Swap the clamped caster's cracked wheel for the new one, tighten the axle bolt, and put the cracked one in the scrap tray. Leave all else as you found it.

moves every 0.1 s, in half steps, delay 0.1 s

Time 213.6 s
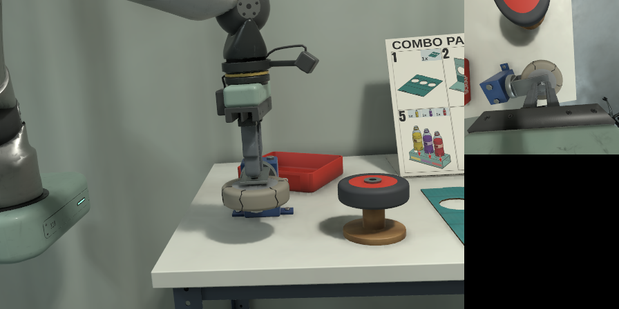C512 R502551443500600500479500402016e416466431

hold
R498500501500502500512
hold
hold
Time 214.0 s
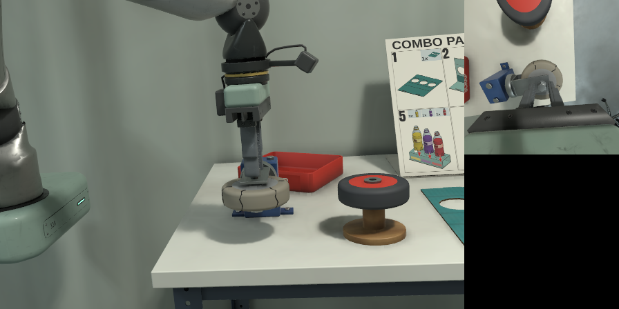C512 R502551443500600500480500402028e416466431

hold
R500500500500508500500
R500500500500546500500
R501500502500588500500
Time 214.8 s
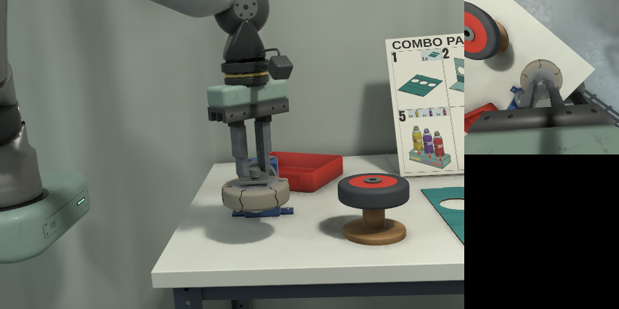C512 R502551444500600500412500453028e417460438

R499500498500610500500
R499500498500610500500
R500500500500610500500e509482532
R500500500500610500500
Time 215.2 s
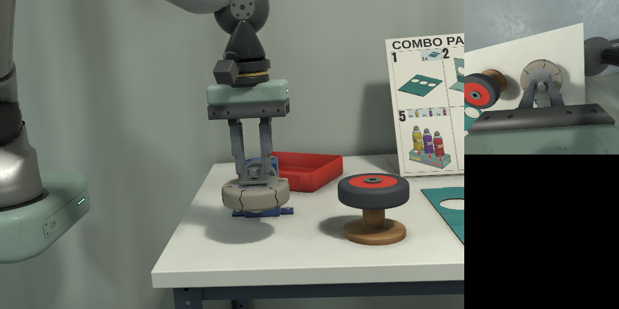C512 R502551444500600500406500534028e419454447

R500500500500610500500
R501498502500608500500
R500500500500610500500
R500500500500610500500e509492525
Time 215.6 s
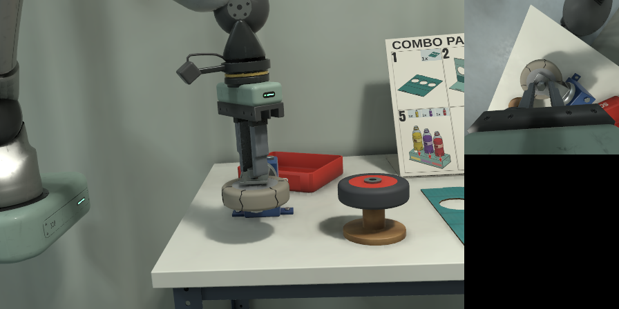C512 R502551443500600500462500592028e422451454

R500500500500610500500
R499500498500610500500
R501500502500610500500
R500500500500610500500
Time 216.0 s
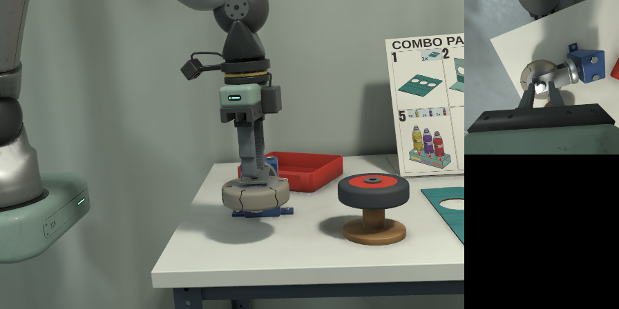C512 R502551444500600500543500590028e424449461

R500500500500610500500
R500500500500610500500e508496519
R500500500500608500500
R499500498500610500500
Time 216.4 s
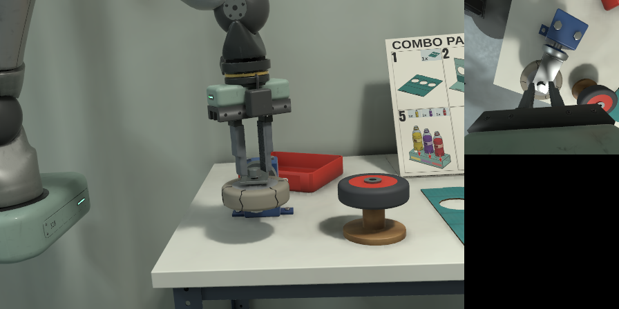C512 R502551443500600500596500528028e426448466

R501500502500610500500
R500500500500606500500
R500500500500586500500
R500500500500562500500
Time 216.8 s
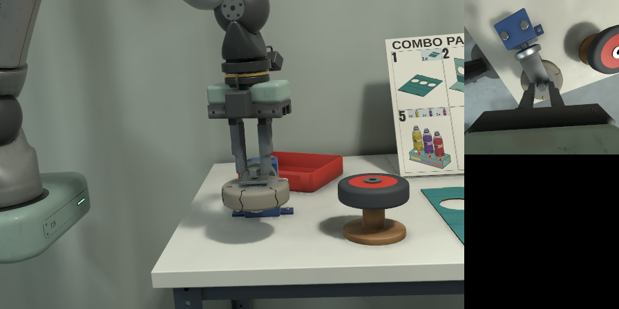C512 R502551443500600500587500451028e428447471

R500500500500534500500
hold
R500500500
R500500500500500500472
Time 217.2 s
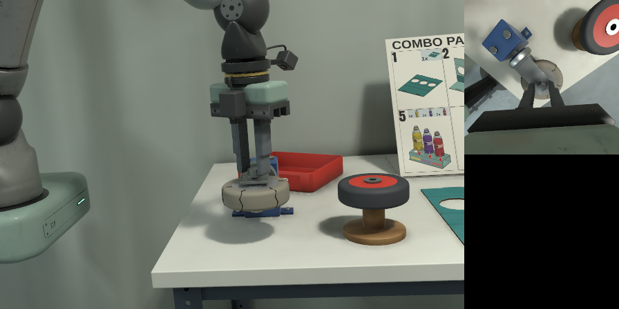C512 R502551444500600500574500433028e429447473

hold
hold
hold
R500500500500492500500
R500500500500452500500
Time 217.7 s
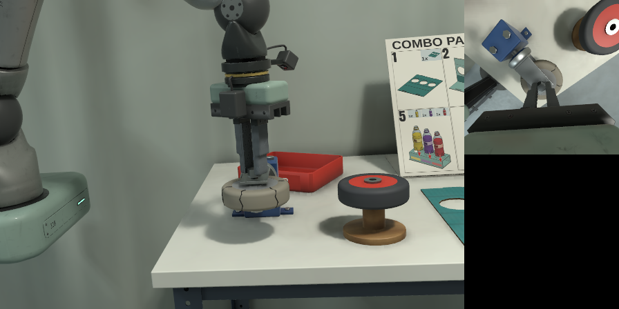C512 R502551443500600500574500433016e429447473

R500500500500412500500e489502476
R500500500500394500500
R500500500500390500500
R500500500500390500500
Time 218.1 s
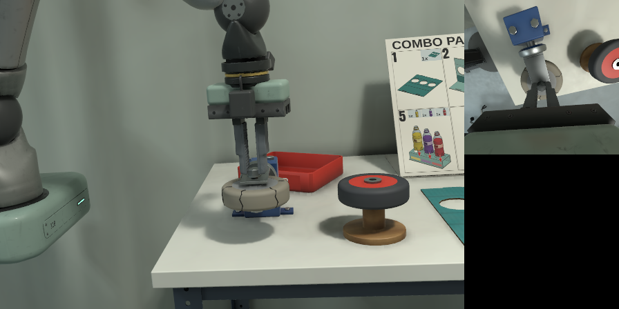C512 R502551443500600500598500482016e427447469

R500500500500390500500
R500500500500390500500
R500500500500390500500e487506470
R500500500500390500500
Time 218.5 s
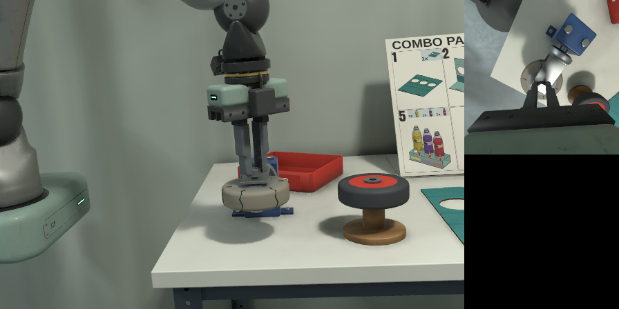C512 R502550443500600500579500561016e426448465

R500500500500388500500
R501500502500390500500
R501500502500390500500
R501500502500390500500e488512464
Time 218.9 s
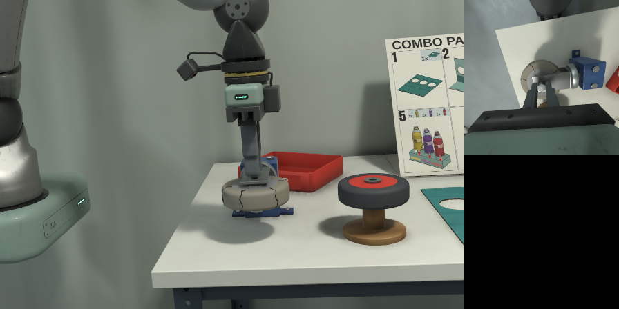C512 R502550443500600500508500600016e423449459

R501500502500390500500
R501500502500390500500
R501500502500390500500
R501500502500390500500
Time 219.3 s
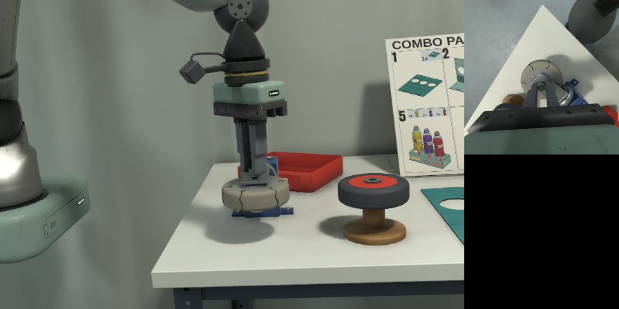C512 R502550443500600500431500572016e421452452

R501500502500390500500e488520460
R501500502501388502500
R501500502501388502500
R501500502502390499500
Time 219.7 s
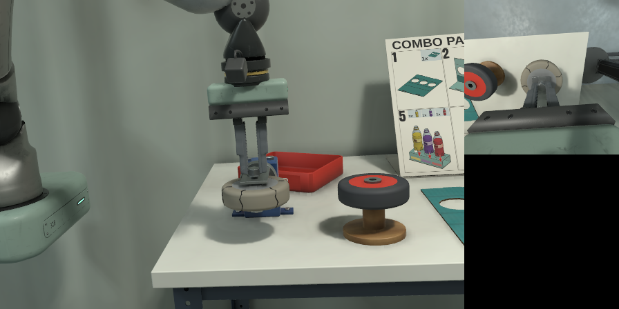C512 R502550443500600500400500497016e419456444

R499500503502390499500
R499500503500390500500e490532459
R499500503500390500500
R499500503503390501500
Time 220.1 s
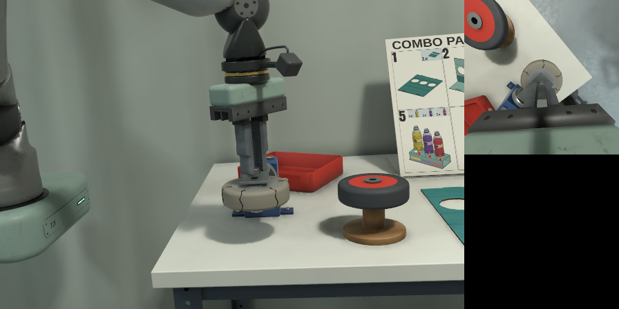C512 R502550443500600499435500424016e417462435

R499500503501398502500
R498500501500436500500
hold
hold
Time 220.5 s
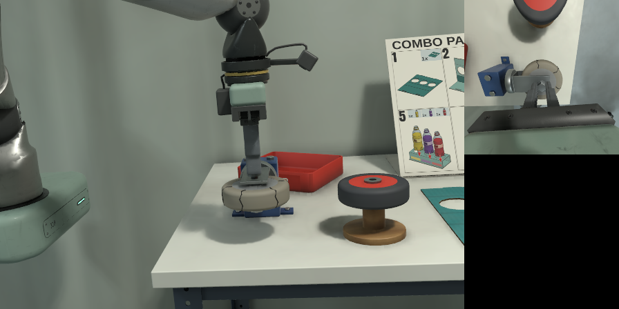C512 R502550443500600500499500400016e415468429

R498500501501500502500
hold
hold
R498500501500500500512
hold
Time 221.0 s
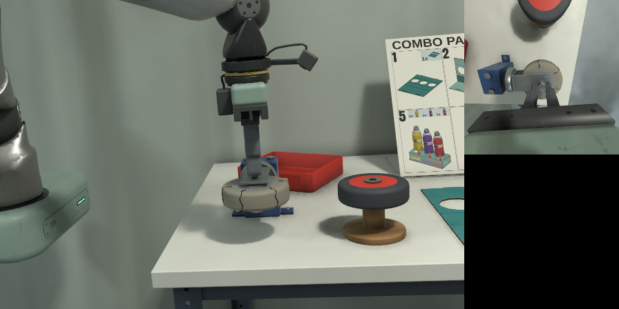C512 R502550443500600500500500400016e416468429

R500500500
hold
R500500500500508500500
R500500500500548500500
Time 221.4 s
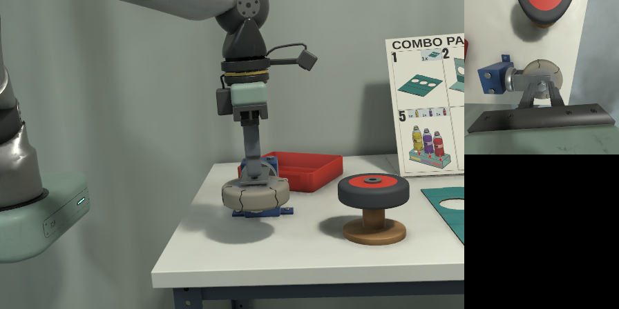C512 R502550443500600500501500400028e415468429

R500500500500588500500e505476526
R500500500500606500500
R500500500500610500500
R500498500500610500500
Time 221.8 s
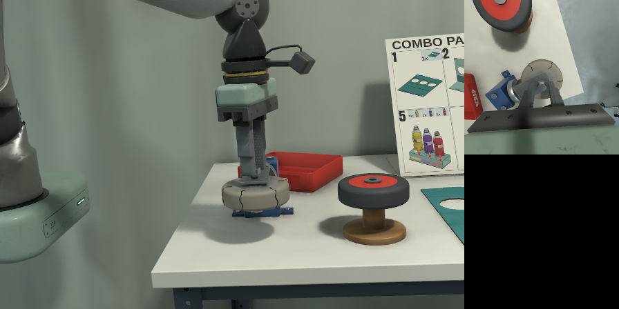C512 R502550443500600500448500415028e416463434

R500498500500610500500
R500500500500610500500e509476532
R500500500500610500500
R500500500500610500500
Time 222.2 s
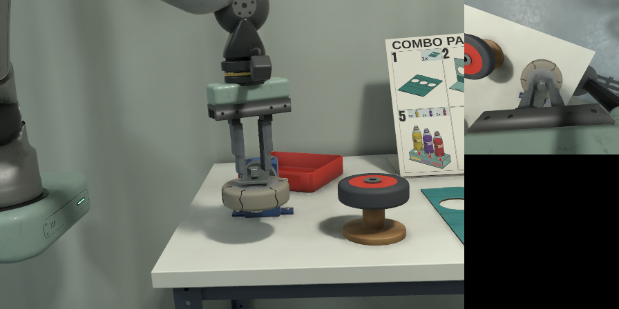C512 R502550444500600500402500482028e418457442

R501500502500610500500
R500500500500610500500
R499500498500610500500e511488531
R500500500500610500500
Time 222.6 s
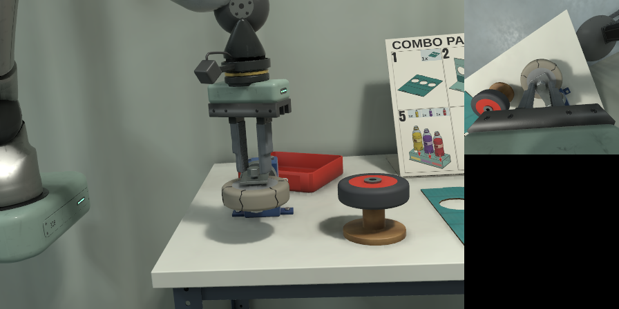C512 R502550443500600500421500561028e420452451

R500500500500610500500
R500498500500610500500
R500500500500610500500
R500500500500610500500e510494522
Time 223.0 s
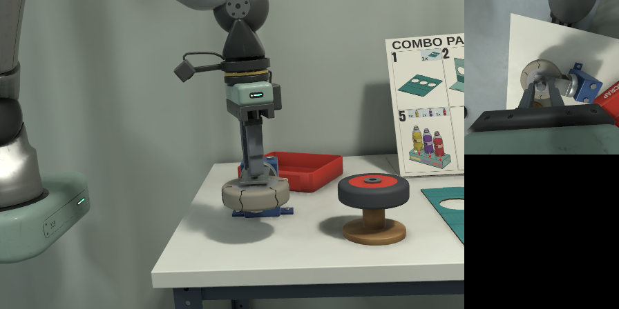C512 R502550443500600500492500600028e423450458

R500500500501610502500
R499500498500610500500
R501500502500610500500
R499500503500610500500
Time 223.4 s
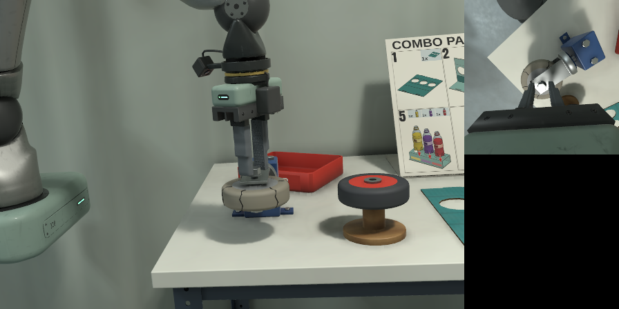C512 R502550443500600500569500572028e425448463

R500500500500610500500
R500500500500610500500
R500500500500606500500e508498516
R500500500500586500500
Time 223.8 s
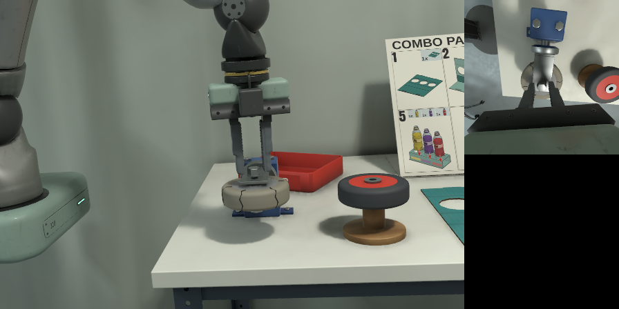C512 R502550444500600500600500497028e427447469

R500500500500562500500
R500500500500534500500
hold
hold
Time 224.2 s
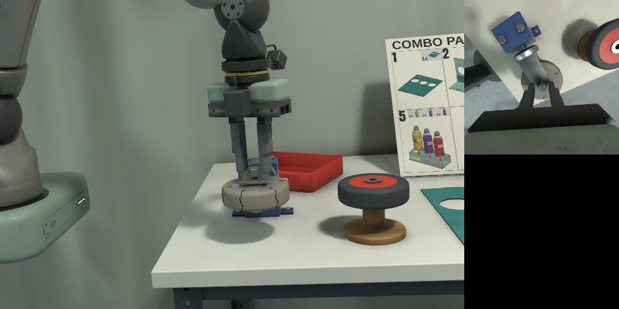C512 R502550444500600500587500450028e428447472

R500500500500498500472
hold
hold
hold
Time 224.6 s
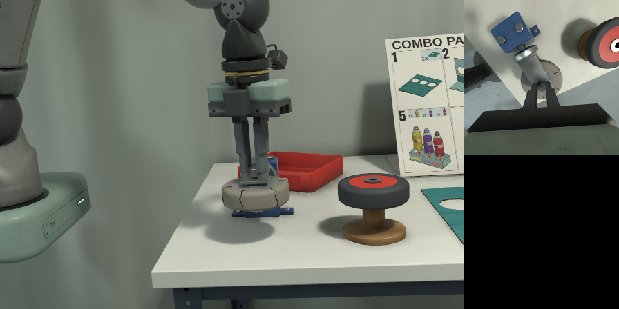C512 R502550443500600500587500450016e428447472

R500500500500494500500
R500500500500456500500
R500500500500416500500
R500500500500400500500
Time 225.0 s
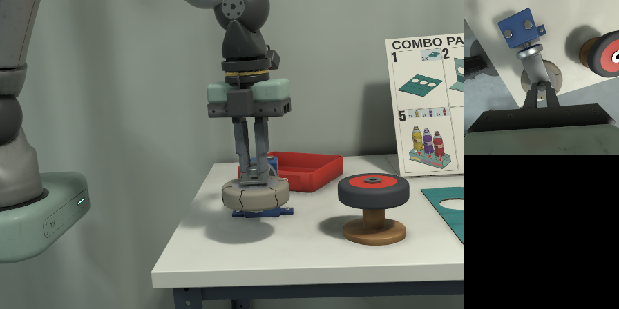C512 R502550444500600500596500472016e428447471

R500500500500398500500
R500500500500396500500e487504473
R500498500500396500500
R500498500500396500500
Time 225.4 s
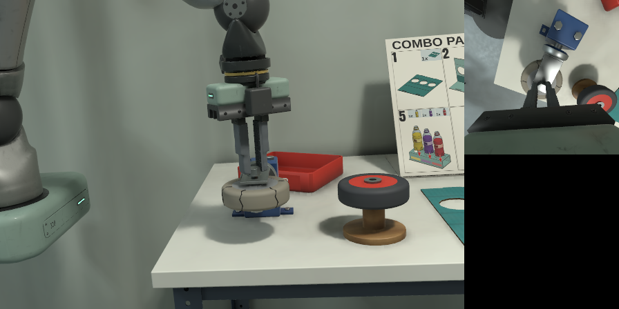C512 R502550443500600500588500547016e426448466

R500498500500396500500
R500498500500396500500
R501498502500396500500
R501498502500396500500e489508469
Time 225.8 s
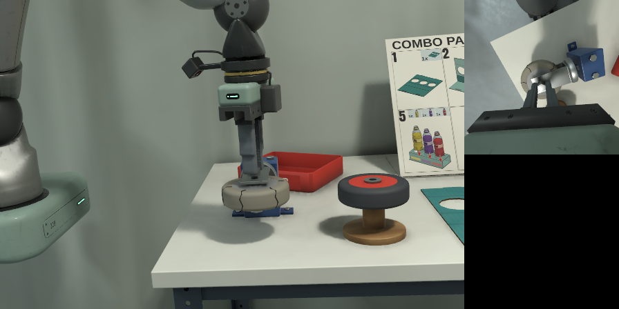C512 R502550443500600500529500596016e424449461

R501498502500396500500
R501498502500396500500
R501498502500394500500
R501496502500396500500
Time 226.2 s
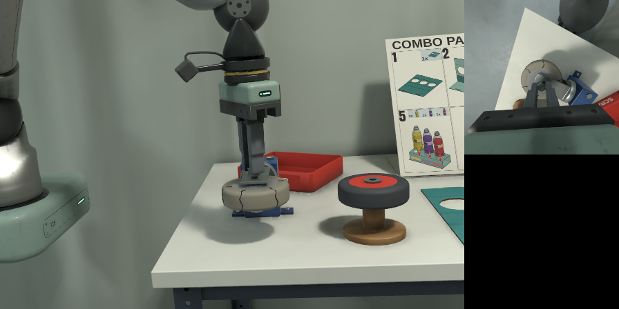C512 R502550443500600500452500587016e422450455

R501496502500396500500e487516466
R501496502500396500500
R501496502502396499500
R501496502500396500500
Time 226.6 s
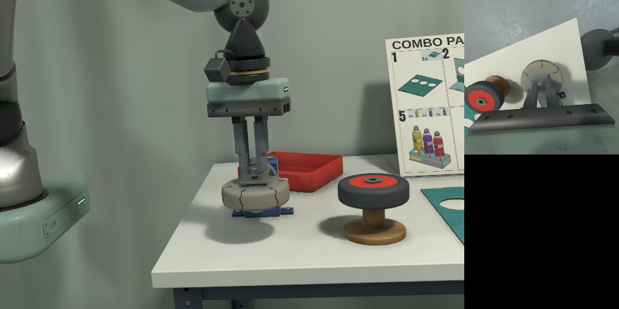C512 R502550443500600499404500527016e419454448

R501496502500396500500
R499496503503396501500
R499496503501396502500e490528459
R499496503500396500500
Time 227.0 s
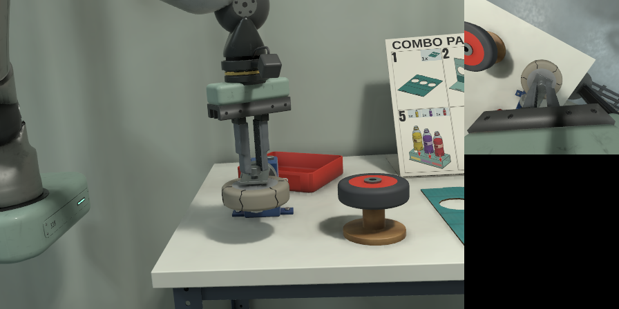C512 R502550443500600500413500450016e418458441

R499496503502404499500
R499496503500440500500
R498498501500478500500
hold
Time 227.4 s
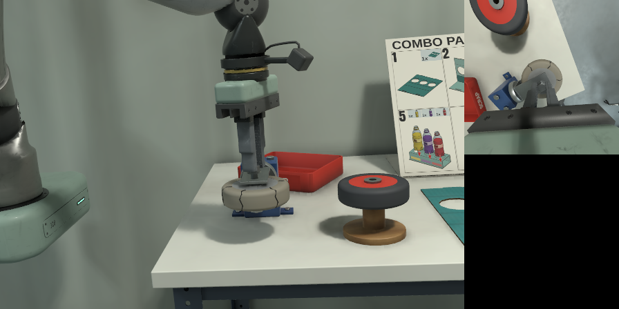C512 R502549443500600499453500412016e416463434

hold
R500474500
R500446500
R498434501500502500500
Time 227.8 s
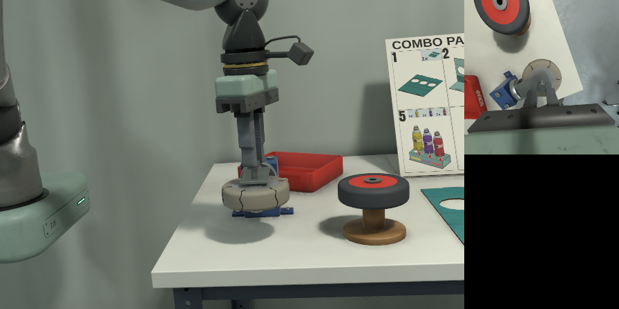C512 R502546443500600500454500411016e415462434

R501438502501504502500
R508454504501504502500
R515478512500504500500
R530502523500506500500
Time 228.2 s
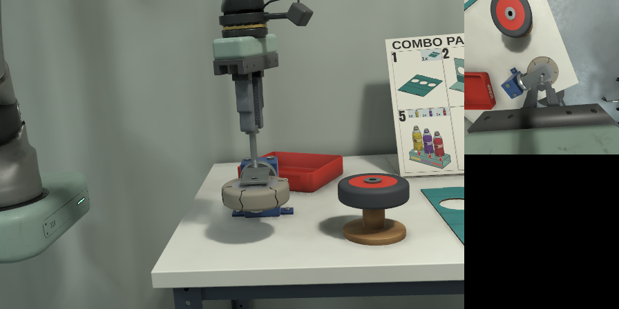C512 R503534444500600500451500413016e414459438

R545518535500508500500
R561530548500510500500e562528507
R572538558499512498500e575536512
R576540560499512498500
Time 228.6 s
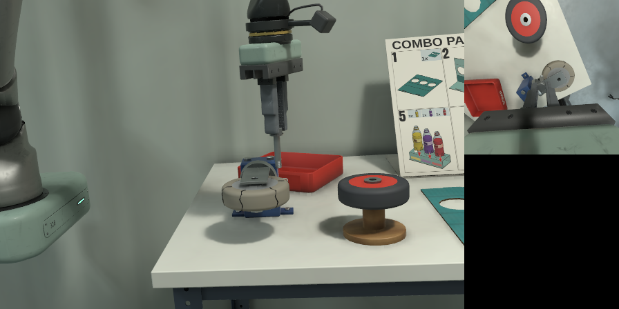C512 R513539453500600500446500416016e424462440

R573538560500510500500
R562542550500510500500
R547548538499510498500
R527558523499508498500
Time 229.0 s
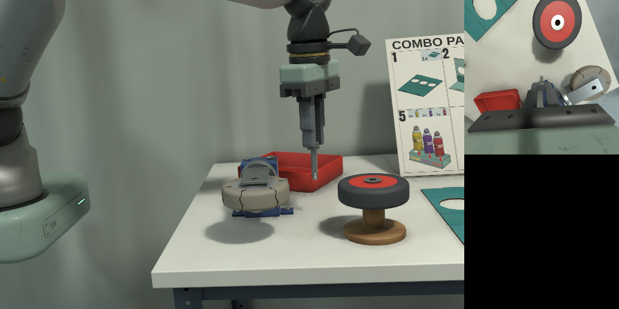C512 R528548465499600500439499421016e440470445

R511566509502506499500
R504554502502504499500
R500536500500502500500
R500518500
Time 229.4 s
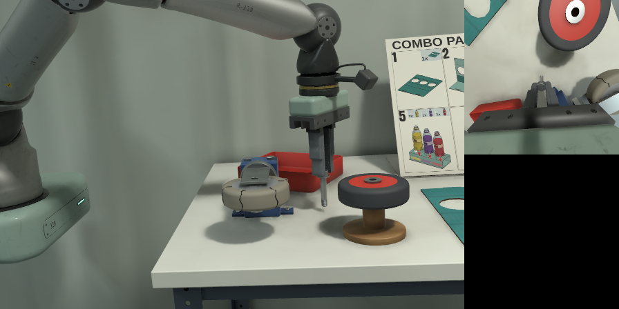C512 R531560468500600500436500423016e446476446

hold
R500500500
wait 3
R500500500500500500508
hold
R500500500500500500512
hold
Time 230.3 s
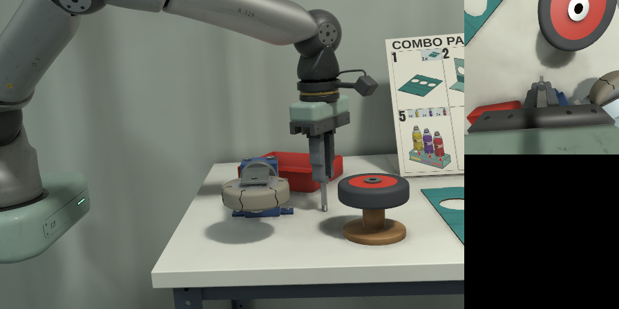C512 R531562468500600500436500424016e447477446

hold
hold
hold
hold
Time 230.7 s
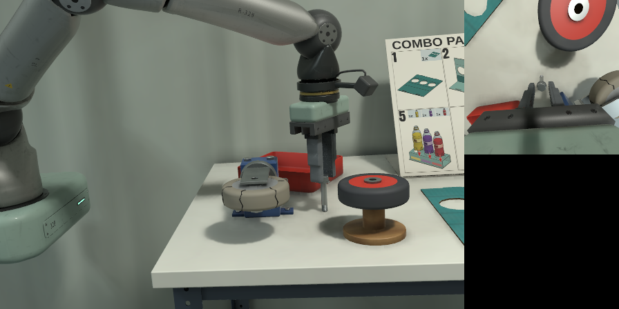C512 R531562468500600500436500423028e447477446

R500472500
R496446498500502500509
R487436492500512500500e476472499
R477442479500522500518
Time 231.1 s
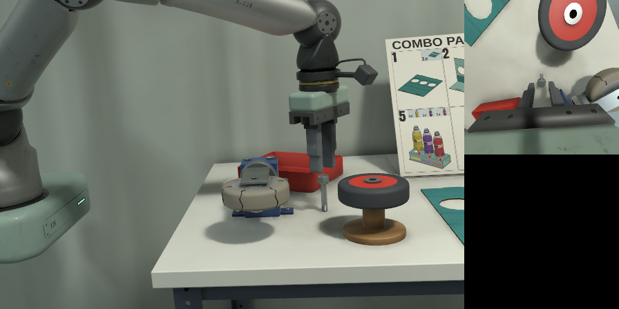C512 R530556468500600500435500424037e445474447

R458462465500538500500
R442484457500554500527
R428500442500568500500
R421504435500578500521
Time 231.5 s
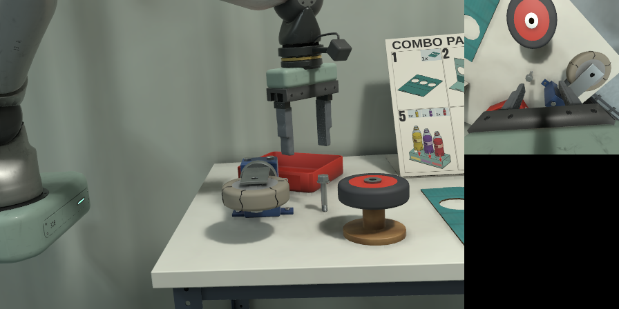C512 R522548461500600500417500445082e436466445

R422504437501576502500
R430506445501566502507
R450504461500548500500
R470502477500528500500e476490499
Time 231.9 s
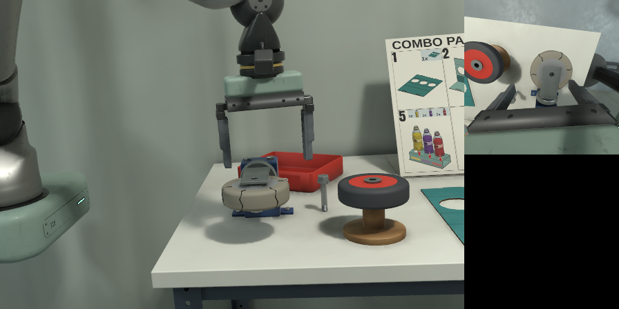C512 R506549447500600500400500497110e422456446

R488502489501512502500
R497500495
hold
hold
